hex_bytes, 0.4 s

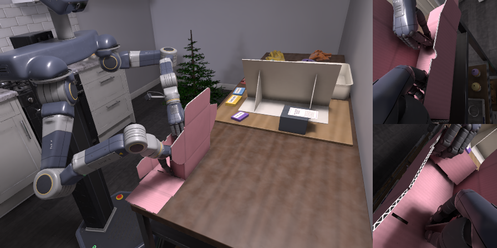R -92 568 661, 18 98 -9, 56 -2 83, 0, tips 16 38 124, 21 50 125, 4 51 123, -13 50 121, -27 51 109. L -83 541 861, 10 99 4, -11 -3 99, 56, tips 15 -11 125, 21 -82 125, 4 -83 126, -13 -84 122, -28 -85 109. Base. Camera 587, -4 49 87, 100 8 0

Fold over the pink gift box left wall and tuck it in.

800800800800800800FFF8008008008008008008008008008008008008008008006F57A88828247EBB2568D80080080080080080080080080080D7FD7F3800800800800800800
